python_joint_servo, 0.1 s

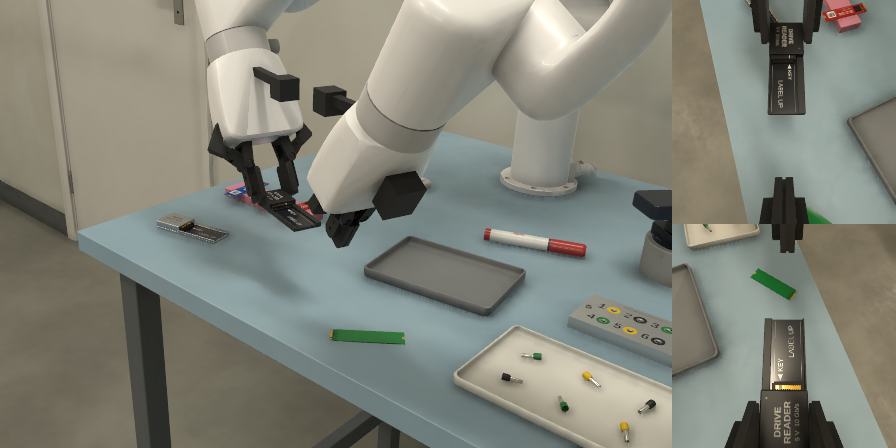R joints 48 26 -34 108 52 66 -126, 524 -60 120, -21 49 -85, 92 40 0, 34. L joints 50 -2 -22 144 58 22 -91, 459 96 129, 21 -48 -85, -92 -39 -1, 0. Camera 569 772 433, -14 -90 -41, -99 14 3
right.servo_j([0.840, 0.460, -0.588, 1.886, 0.908, 1.150, -2.203])
right.gripper.move(0.034)
left.servo_j([0.871, -0.038, -0.383, 2.519, 1.008, 0.377, -1.584])
left.gripper.move(0.000)

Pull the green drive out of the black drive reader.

right.gripper.move(0.000)
